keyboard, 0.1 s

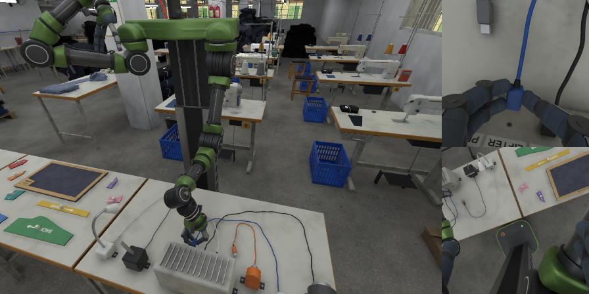R -477 118 942, -7 96 -27, -85 8 51, 126, tips 0 -75 146, 12 74 147, -12 74 147. L -120 774 465, -11 99 -7, 97 9 -22, 11, tips 0 14 144, 12 -14 147, -12 -15 146. Base. Camera 1646, -1 56 83, 100 2 0

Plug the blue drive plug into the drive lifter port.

L> x11
